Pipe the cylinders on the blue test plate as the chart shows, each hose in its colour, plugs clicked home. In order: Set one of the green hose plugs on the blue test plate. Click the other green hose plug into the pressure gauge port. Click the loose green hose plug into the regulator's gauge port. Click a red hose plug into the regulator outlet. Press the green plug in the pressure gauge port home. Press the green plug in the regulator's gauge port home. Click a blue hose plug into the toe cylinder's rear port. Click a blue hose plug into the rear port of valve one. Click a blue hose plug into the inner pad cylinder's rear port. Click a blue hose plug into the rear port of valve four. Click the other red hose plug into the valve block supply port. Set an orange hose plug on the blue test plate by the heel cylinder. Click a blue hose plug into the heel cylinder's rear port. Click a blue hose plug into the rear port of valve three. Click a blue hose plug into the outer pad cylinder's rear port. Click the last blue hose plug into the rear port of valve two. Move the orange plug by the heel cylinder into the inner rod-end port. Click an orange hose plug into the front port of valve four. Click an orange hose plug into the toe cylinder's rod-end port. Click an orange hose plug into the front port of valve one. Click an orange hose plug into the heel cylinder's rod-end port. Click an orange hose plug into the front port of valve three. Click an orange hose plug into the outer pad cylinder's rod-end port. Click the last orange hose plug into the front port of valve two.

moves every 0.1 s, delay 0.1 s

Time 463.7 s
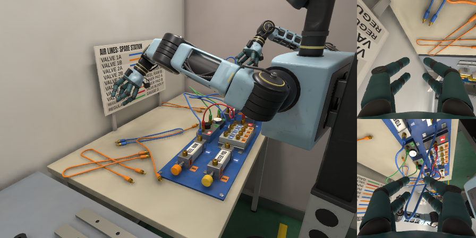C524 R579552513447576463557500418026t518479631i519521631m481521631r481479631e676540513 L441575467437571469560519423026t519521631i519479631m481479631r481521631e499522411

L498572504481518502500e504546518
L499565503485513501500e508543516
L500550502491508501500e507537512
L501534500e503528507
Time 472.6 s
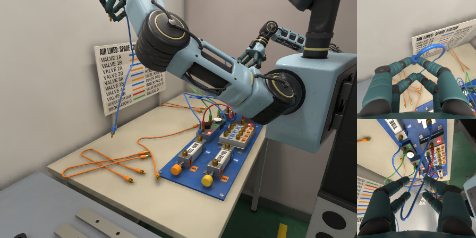C524 R584553510447577463557499418026t518479631i519521631m481521631r481479631e683541509 L454493448455567559579500561008t518508632i519484631m481495630r481505630e500509364

B482495499
hold
Li500527486m500521487r500479487
Li500527487r500480488
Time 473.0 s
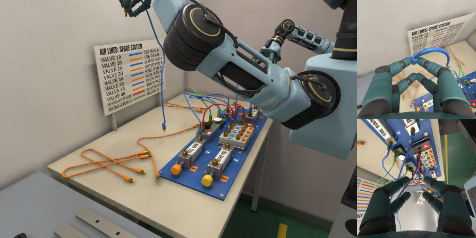C524 R596552504446576464556501417026t518479631i519521631m481521631r481479631e690541505 L466491442454566559579500561008t518508632i519484631m481495630r481505630e508509360

hold
hold
hold
hold
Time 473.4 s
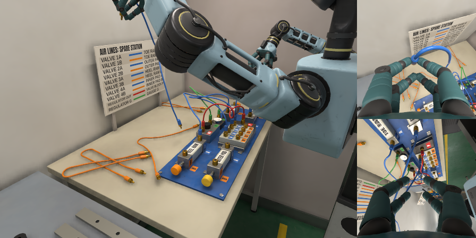C524 R594552505447576464556500417026t518479631i519521631m481521631r481479631e690541504 L463492443455567559579500561008t518508632i519484631m481495630r481505630e507509360

hold
hold
Lt501482491i500527486r500479487
Lt501483491i500526487r500480488
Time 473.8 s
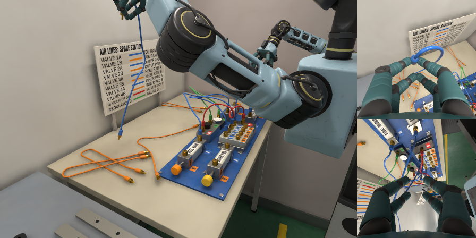C524 R593553505447576463556500417026t518479631i519521631m481521631r481479631e690541505 L463492444455567559579500561008t518508632i519484631m481495630r481505630e507509360

hold
hold
hold
hold
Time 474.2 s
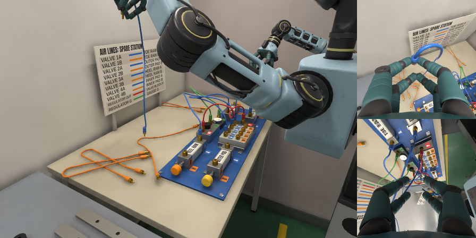C524 R594552505447576464556500417026t518479631i519521631m481521631r481479631e690541505 L463492443455567559579500561008t519508632i519484631m481495630r481505630e507509360

hold
L495499501
L487499506t500481490i500529485m500523486r500478486
L472500515t500483491i500526487m500520488r500480488
